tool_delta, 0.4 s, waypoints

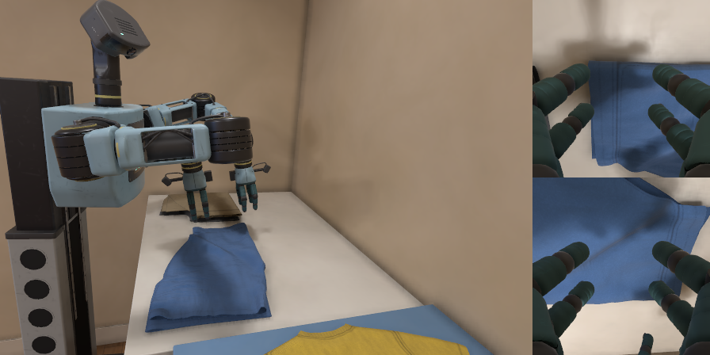R -180 368 926, 16 98 8, -26 -4 96, 47, tips 18 -32 131, 19 32 131, -19 32 131, -19 -32 131. L -37 374 1039, 16 99 5, 25 0 -97, 47, tips 19 32 131, 19 -31 131, -19 -32 131, -19 32 131. Base. Camera 492, 2 26 97, 100 -7 0

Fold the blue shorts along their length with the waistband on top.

R492581558506496502501t500500500i500500500m500500500r500500500 L473485559498484503501t500500500i500500500m500499500r500500500 B500500500
